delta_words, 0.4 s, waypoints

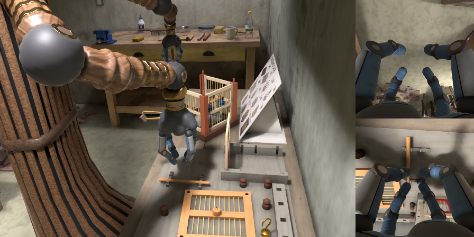R -29 565 865, 2 100 -2, 80 0 59, 33, tips 0 -26 179, 26 0 179, 0 26 179, -26 0 179. L -71 568 2072, 0 100 0, 62 1 -79, 60, tips 0 40 179, 39 0 179, 0 -40 179, -40 0 179. Camera 673, -3 44 90, 100 7 0

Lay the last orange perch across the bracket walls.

R left 6 down 28 near 21 tipaway 1 cw 3 tipleft 1 open 1i500500500m500499499r501500499 L right 0 open 1t500500500i500500500m500499500r499500500
